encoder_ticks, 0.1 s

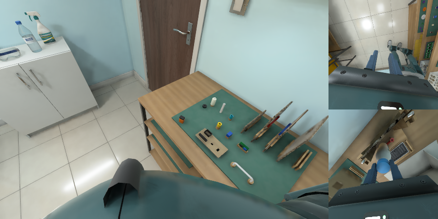R joints 79 124 -100 57 106 -78 -155, -18 -777 241, 0 1 -100, -100 7 0, 35. L joints 144 82 -117 125 111 -108 44, 308 350 415, 0 0 -100, 0 -100 0, 31. Torso joints 488. Base. Head -12 48. Camera 106 -16 634, 65 -14 -74, -21 -98 0
2951,3460,908,2698,3254,1161,283,35,3685,2985,719,3470,3311,820,2552,31,488,0,0,2048,1912,2595

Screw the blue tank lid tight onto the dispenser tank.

2959,3456,897,2692,3254,1167,280,30,3685,2985,719,3470,3311,820,2552,31,488,0,0,2048,1912,2595
